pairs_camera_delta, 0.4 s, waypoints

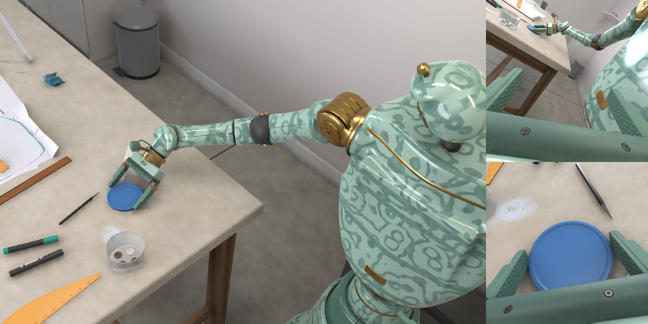R -343 95 1527, -61 79 -6, -73 -53 43, 105. L 293 367 1099, -61 -55 57, 75 -64 19, 110. Camera 1191, 9 -70 -71

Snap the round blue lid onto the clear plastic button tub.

R: position x=+5 y=-16 z=-34 rotation rx=+0.1 ry=+0.1 rz=+0.0 grip=-10 | L: position x=+0 y=+0 z=+0
